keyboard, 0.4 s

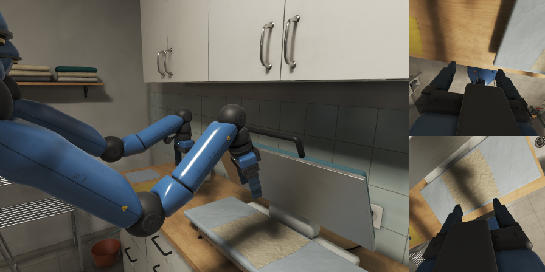R 138 296 698, 29 94 20, 24 13 -96, 73. L -89 356 1057, 0 100 0, 56 0 -83, 94. Camera 597, 0 20 98, 100 0 0

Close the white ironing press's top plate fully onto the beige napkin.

R> a8 r51 w4 i10 e12 l4 x9
